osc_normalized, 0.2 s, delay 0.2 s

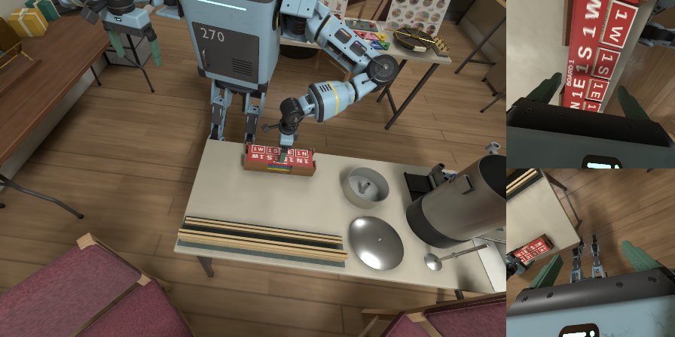R 409 -140 449, 0 0 -100, 0 -100 0, 110. L 298 320 95, 0 0 -100, -97 -23 0, 102. Base. Camera 923 343 833, -55 -12 -83, -30 95 6

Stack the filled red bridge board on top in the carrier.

[0.000, 0.000, 0.000, 0.000, 0.000, 0.000, -1.00, -0.057, -0.007, 0.121, 0.000, 0.000, 0.000, -0.85, 0.000, 0.000, 0.000]
